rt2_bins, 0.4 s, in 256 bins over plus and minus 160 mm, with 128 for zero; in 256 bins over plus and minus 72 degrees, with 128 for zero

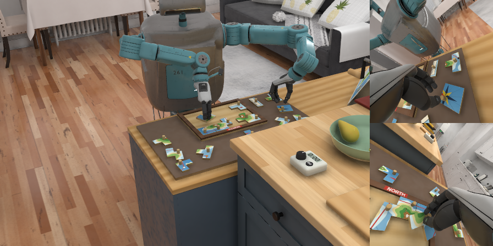R 538 2 81, 0 0 -100, 98 -19 0, 5, tips 15 35 124, 24 54 126, 6 56 125. L 475 349 69, 0 0 -100, 67 74 0, 19, tips 16 -30 124, 24 -63 125, 7 -64 125. Base. Camera 2191 -370 968, -87 15 -48, 20 98 -6

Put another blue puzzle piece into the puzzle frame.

0 110 146 122 128 128 92 254 128 128 128 128 128 128 128 128 128 130 131 121 128 128 131 205 128 128 128 128 128 128 128 128 128 128 128 128
